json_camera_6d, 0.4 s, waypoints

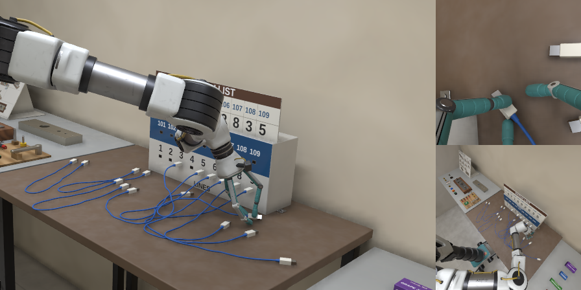R 100 199 1604, 40 86 32, -90 43 -3, 30, tips 0 -2 198, 26 17 199, -28 15 199. Base. Camera 646, 7 -96 -28
{"arm": {"position": [0.100, 0.199, 1.604], "rotation": [0.163, 0.276, -0.947, -0.900, 0.434, -0.029], "gripper": 0.030, "thumb": [0.000, -0.002, 0.198], "index": [0.026, 0.017, 0.199], "middle": [-0.028, 0.015, 0.199]}, "base": [0.000, 0.000, 0.000]}

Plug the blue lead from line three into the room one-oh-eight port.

{"arm": {"position": [0.098, 0.197, 1.615], "rotation": [0.163, 0.274, -0.948, -0.897, 0.442, -0.026], "gripper": 0.030, "thumb": [0.000, -0.002, 0.198], "index": [0.027, 0.016, 0.199], "middle": [-0.028, 0.015, 0.200]}, "base": [0.000, 0.000, 0.000]}
